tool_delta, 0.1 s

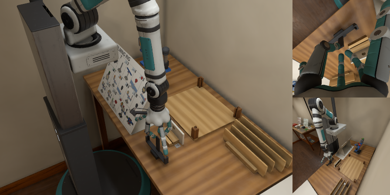R 17 894 836, 0 100 0, 85 0 52, 21, tips 0 -19 147, 112 -36 130, 11 15 147, -11 15 147, -113 -36 129. Base. Camera 1024, -2 64 77, 100 4 0

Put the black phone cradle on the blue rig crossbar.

R500500525500500500501i502500499m500500500r500500500l500500500 B500500500
